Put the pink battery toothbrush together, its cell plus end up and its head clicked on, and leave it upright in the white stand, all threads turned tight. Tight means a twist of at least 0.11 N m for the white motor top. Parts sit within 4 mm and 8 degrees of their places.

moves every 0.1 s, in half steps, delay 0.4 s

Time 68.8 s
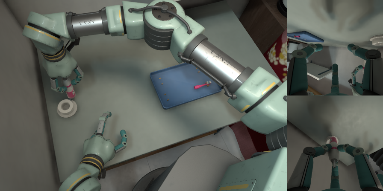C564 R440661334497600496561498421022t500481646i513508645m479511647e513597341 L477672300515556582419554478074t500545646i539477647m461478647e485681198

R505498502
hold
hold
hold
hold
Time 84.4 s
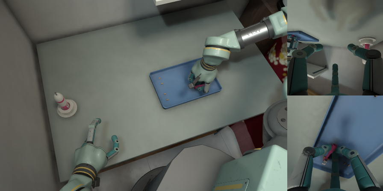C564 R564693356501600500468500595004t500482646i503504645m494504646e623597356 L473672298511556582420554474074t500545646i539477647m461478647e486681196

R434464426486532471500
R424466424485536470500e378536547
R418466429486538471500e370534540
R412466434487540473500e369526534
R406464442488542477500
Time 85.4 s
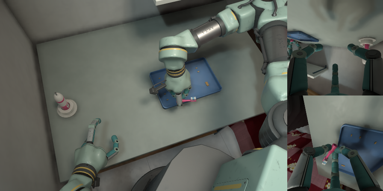C564 R536679331528593475516521596004t500482646i503504645m494504646e586608368 L473672298511556582420554474074t500545646i539477647m461478647e486681196

R401468467489546483500
R403470470489546483500
R404470474490546485500
R406472477488546486500
R408472481487546487500
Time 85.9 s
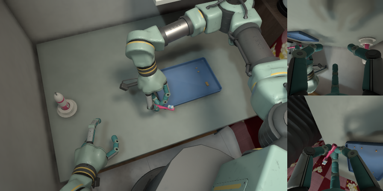C564 R515673323529586459550523584004t500482646i503504645m494504646e566612368 L473672298511556582420554474074t500545646i539477647m461478647e486681196

R409472483485546487500
R411472486485546487500
R412474490485546487500
R415476491483546488500
R419478493481546489500
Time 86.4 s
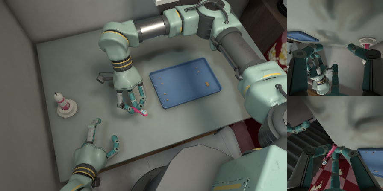C564 R497668319523580444574523563004t500482646i503504645m494504646e553615365 L473672298511556582420554474074t500545646i539477647m461478647e486681196

R420478495480546492500
R421478499480544492500
R425480502479544493500
R428480502476542492500
R431482505472544494500
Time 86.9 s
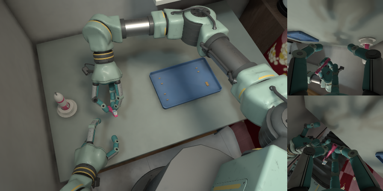C564 R477663318507569428593522529004t500482646i503504645m494504646e544619361 L473672298511556582420554474074t500545646i539477647m461478647e486681196

R434484506471542495500
R437484509471540496500
R441486511470538497500
R444486514468538498500
R447490515466538499500
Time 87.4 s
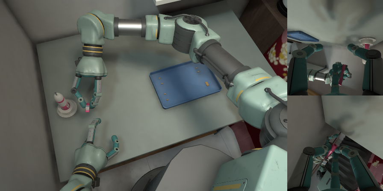C564 R462659319488556418598519499004t500482646i503504645m494504646e540624357 L473672298511556582420554474074t500545646i539477647m461478647e486681196

R450490516464536500500
R453492519463534503500
R456492520462532503500
R460494522461530506500
R463496525461530506500
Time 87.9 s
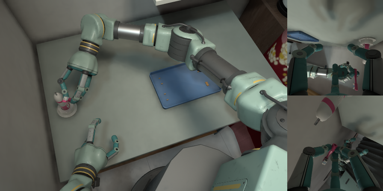C564 R449656322464534413593512466004t500482646i503504645m494504646e538631354 L473672298511556582420554474074t500545646i539477647m461478647e486681196

R469500522463526507500
R474504520468522507500
R481506512476516505500
R489506505486510503500
R496502500
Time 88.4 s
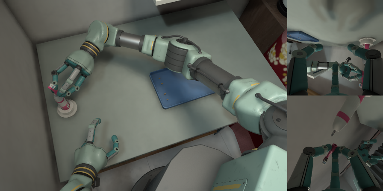C564 R441655327447511416585504447004t500482646i503504645m494504646e536639349 L473672298511556582420554474074t500545646i539477647m461478647e486681196

R499500498498502501500
R501500497498502501500
hold
hold
hold
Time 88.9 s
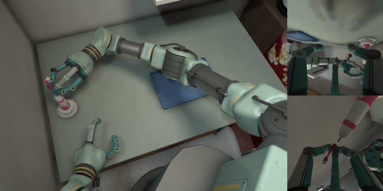C564 R438657330441500420580500441004t500482646i503504645m494504646e535643346 L473672298511556582420554474074t500545646i539477647m461478647e486681196

hold
hold
R504496496
hold
R504496496
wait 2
R502498495
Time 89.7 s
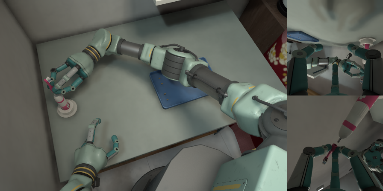C564 R438657330440500420580500440004t500482646i503504645m494504646e535643345 L473672298511556582420554474074t500545646i539477647m461478647e486681196

R504502494499500503500
R503506492
R504510494
R502510495
R502510495
R502512495
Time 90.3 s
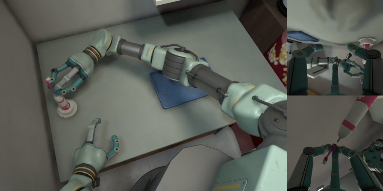C564 R438658329440499420580500440004t500482646i503504645m494504646e535644345 L473672298511556582420554474074t500545646i539477647m461478647e486681196

R502512495
R503516496
R503518496500500500500
R503520496
R503520496
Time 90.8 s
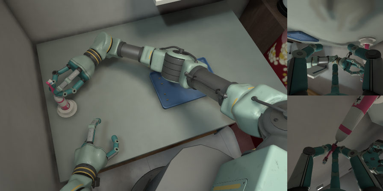C564 R438660329440498420580500440004t500482646i503504645m494504646e534645344 L473672298511556582420554474074t500545646i539477647m461478647e486681196

R501510497
R503506496i461475450
R503502496
R503498496
R503496496
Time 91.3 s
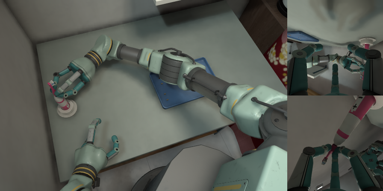C564 R438662329440497420580501440004t500481646i502504645m493503646e532645343 L473672297511556582420554474074t500545646i539477647m461478647e486681196

hold
hold
hold
Rt500522489i476485479m526485479
R503498496t500500501i499500500m501500500
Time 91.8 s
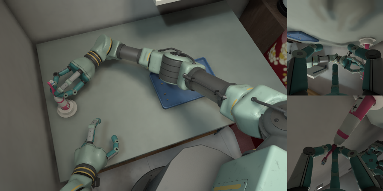C564 R438662329440498420580500440004t500481646i502504645m493503646e533645343 L473672298511556582420554474074t500545646i539477647m461478647e486681196

Rt500499500i501500500m499500500
Rt500498499i502501499m498501499
Rt500498499i502501499m498501499
Rt500493499i510505500m491505499
Rt500489500i515507501m488507500
Rt500493500i514506501
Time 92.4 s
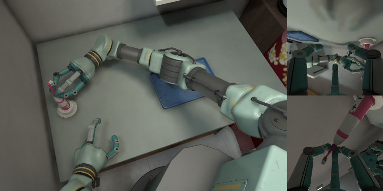C564 R438662329440498420580500440010t500478647i504505646m491505647e533645343 L473672298511556582420554474074t500545646i539477647m461478647e486681196

Rt500499501
Rt500505500i505501500
Rt500506500
hold
hold
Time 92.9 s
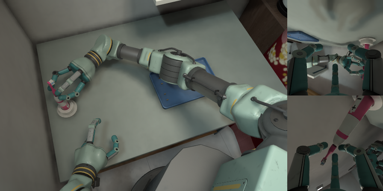C564 R438663329440498420580500440035t500469646i518512646m480511646e533645343 L473672298511556582420554474074t500545646i539477647m461478647e486681196

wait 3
R503496496502500499500
R503496496505500497500
R503492496512500492500
R504490498520500486500
R504486498528500480500
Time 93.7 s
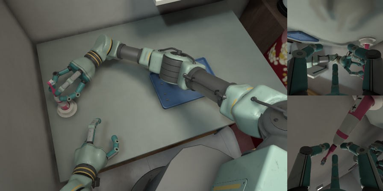C564 R438662329440498420580500440034t500475646i521512646m478512646e533645343 L473672298511556582420554474074t500545646i539477647m461478647e486681196

R504484500534500474500
R502484499538500472500
R502482499539500472500
R501484497541500471500
R501484497541500471500
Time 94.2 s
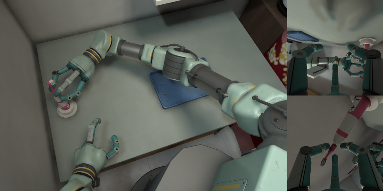C564 R438662329441516421580500440034t500475646i521512646m478512646e537641348 L473672298511556582420554474074t500545646i539477647m461478647e486681196

R500484496540500469500
R499484494540500469500
R497484495540500469500
R497484495541500471500
R496486493541500471500
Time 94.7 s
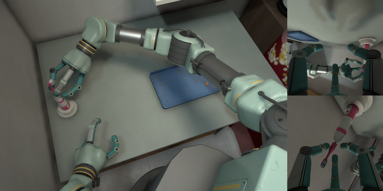C564 R438660330448549430580500441034t500475646i521512646m478512646e538629355 L473672298511556582420554474074t500545646i539477647m461478647e486681196

R497486490541500471500
R495488489541500471500
R496488491541500471500
R493490490541500471500
R494490492540500469500
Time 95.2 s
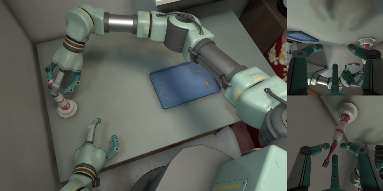C564 R438659329462577449580500440034t500475646i521512646m478512646e531615356 L473672298511556582420554474074t500545646i539477647m461478647e486681196

R493492490540500469500
R491492491540500469500
R491494491539500472500
R491494491537500475500
R495496494530500479500
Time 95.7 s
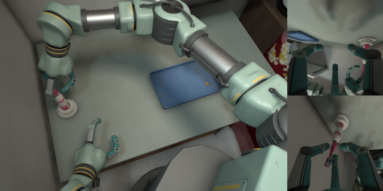C564 R437658329479593471580500441034t500475646i521512646m478512646e519601350 L473672298511556582420554474074t500545646i539477647m461478647e486681196

R497496495522500485500
R499496498513500491500
R501496497
hold
hold
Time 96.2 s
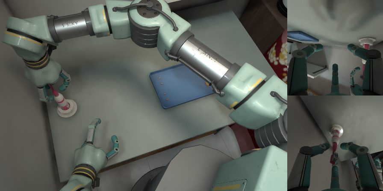C564 R435657328498600497580500440034t500475646i521512646m478512646e507593339 L473672297511556582420554474074t500545646i539477647m461478647e486681196

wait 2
R504498498
hold
R503500501
hold
R502498499
hold
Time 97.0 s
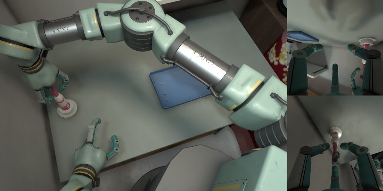C564 R435657328500600500580500441034t500475646i521512646m478512646e505592337 L473672297511556582420554474074t500545646i539477647m461478647e486681196

hold
R504498498t500504500i497498500m504498500
hold
R503500501t500504500i497498500m504498500
Rt500504500i497498500m504498500
R502500499t500504500i497498500m504498500
Rt500504500i497498500m504498500
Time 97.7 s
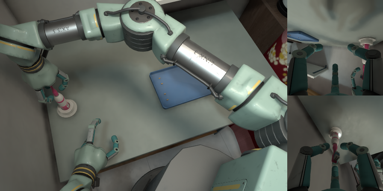C564 R435658329500600500580500441029t500478646i520511646m481511647e505592337 L473672297511556582420554474074t500545646i539477647m461478647e486681196

Rt500504500i496498500m504498500
Rt500504500m504498500
Rt500504500i496498500m504498500
Rt500504500i496498500m504498500
R504500498t500504500i496498500m505497500
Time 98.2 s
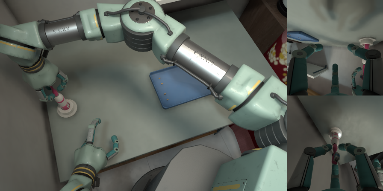C564 R435658329500600500580500441017t500484646i515508646m486508647e505592337 L473672297511556582420554474074t500545646i539477647m461478647e486681196

R504502498t500501500i499500500m502499499
R504508498t500511494i486492491m515492490
R502512499t500521487i474485480m526485479
R502516499t500527481i467481471m533481470
R502518499i469482473m531481472
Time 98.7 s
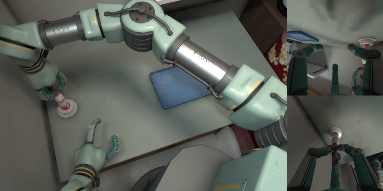C564 R435658329500600500580500441010t500488647i512507647m489506648e505592337 L473672297511556582420554474074t500545646i539477647m461478647e486681196

R504522498
R504524500
R504528500t500525483i470481474
R504528500
R504528500
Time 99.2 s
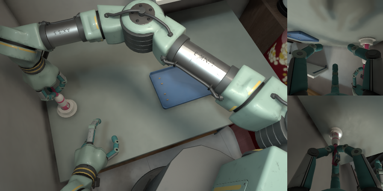C564 R435659329499600500580501441006t500490645i510507645m492506645e505593337 L473672297511556582420554474074t500545646i539477647m461478647e486681196

R504524500
hold
hold
R506520499
R506514499
R506506499
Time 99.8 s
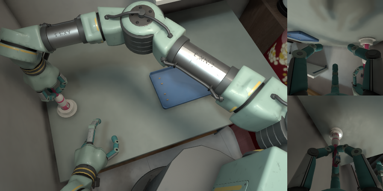C564 R435660329499600500580501441006t500490645i510506645m492506645e505594337 L473672297511556582420554474074t500545646i539477647m461478647e486681196

R504498500
R504492500
R504488500
R505488497
R505488497
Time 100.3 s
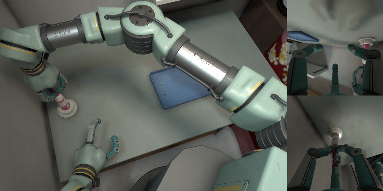C564 R435660329500600500580500441006t500490645i510506645m492506645e505594337 L473672297511556582420554474074t500545646i539477647m461478647e486681196

hold
hold
hold
hold
R501502497
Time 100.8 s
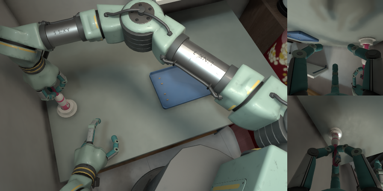C564 R435659329500600500580500441006t500490645i510506645m492506645e505593337 L473672297511556582420554474074t500545646i539477647m461478647e486681196

R504506498
R504506498
R504502498
hold
hold
Rt500513493i483490489m517489488
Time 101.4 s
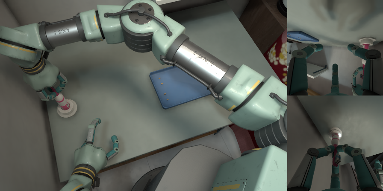C564 R435660329500600500580500441006t500490645i510506645m492506645e505593337 L473672297511556582420554474074t500545646i539477647m461478647e486681196

Rt500499500i499500500m501500500
Rt500499500i501501500m499501500
Rt500498500i502501500m498501500
Rt500497499i502501499m498501499
Rt500492500i507504500m492504500
Rt500483501i515509501m484509501
Rt500477501i521512501m478512501
Rt500482501i516509501
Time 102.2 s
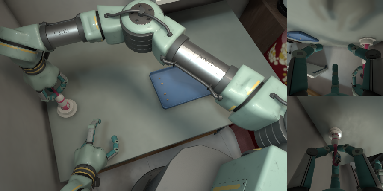C564 R435660329500600500580500441013t500485645i513508645m489508646e505594337 L473672297511556582420554474074t500545646i539477647m461478647e486681196

hold
hold
hold
Rt500499500
hold
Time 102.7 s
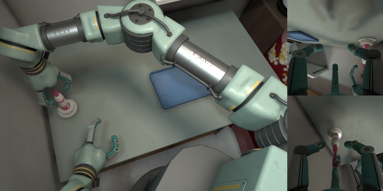C564 R435660329500600500580500441061t500462647i533520646m467520647e505594337 L473672297511556582420554474074t500545646i539477647m461478647e486681196

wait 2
R504494498
R504488498e493502495
R504474498e493494495
R502456499e495482494
R503438496e497472495
R507426492503500501500e500458496
R518426482504500504500e511456508
R531432469508500507500e526458521
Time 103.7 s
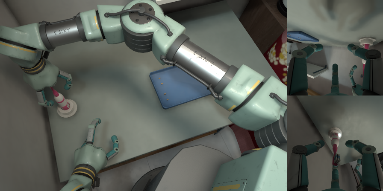C564 R435657329500600500580500440064t500460647i534520647m466520647e506592337 L473672297511556582420554474074t500545646i539477647m461478647e486681196

R549444451513500513500e537468535
R566456434521500519500
R575468425524500522500
R575480425523500524500
R564488435519500520500
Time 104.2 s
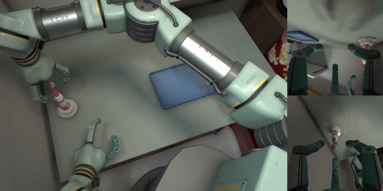C564 R439643325496600504580505441064t500460647i534520647m466520647e510584341 L473672297511556582420554474074t500545646i539477647m461478647e486681196

R547492450514500515500
R529494468
R514496484504500503500
hold
hold
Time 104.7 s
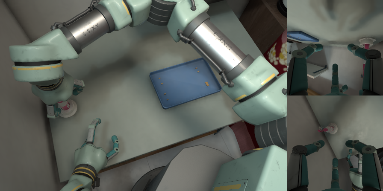C564 R451639313482597519578526443064t500460647i534520647m466520647e516579346 L473672297511556582420554474074t500545646i539477647m461478647e486681196

R504498498
hold
hold
hold
hold
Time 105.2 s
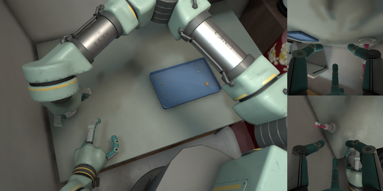C564 R453639310480596521577529443064t500460647i534520647m466520647e516579346 L473672297511556582420554474074t500545646i539477647m461478647e486681196

hold
hold
hold
hold
hold
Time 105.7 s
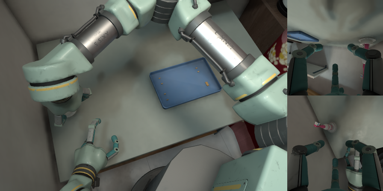C564 R454639310480596521577529443064t500460647i534520647m466520647e516579346 L473672297511556582420554474074t500545646i539477647m461478647e486681196

done
